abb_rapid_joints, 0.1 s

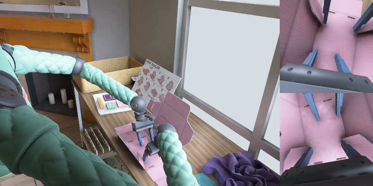R joints 54 49 -80 113 74 -61 -29, 644 -108 24, 1 43 -90, 100 -2 0, 92. L joints 64 38 -91 106 75 -56 -24, 672 1 18, -1 -43 -90, -100 2 0, 57. Torso joints 721. Base. Camera 158 -824 796, 44 78 -45, 87 -50 0
T_ROB_R: MoveAbsJ [54.1,48.6,-79.5,112.6,73.7,-60.8,-29.5], vmax, fine, tool0;
T_ROB_R: g_MoveTo 92.2;
T_ROB_L: MoveAbsJ [64.1,37.5,-91.1,106.1,75.3,-55.9,-24.1], vmax, fine, tool0;
T_ROB_L: g_MoveTo 56.9;
Set_torso [721.1];
Set_base [0.0,0.0,0.0];

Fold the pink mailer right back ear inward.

T_ROB_R: MoveAbsJ [53.4,47.7,-79.6,111.8,73.2,-60.0,-29.4], vmax, fine, tool0;
T_ROB_R: g_MoveTo 92.3;
T_ROB_L: MoveAbsJ [63.5,37.1,-91.7,105.2,74.6,-55.5,-24.5], vmax, fine, tool0;
T_ROB_L: g_MoveTo 57.0;
Set_torso [719.9];
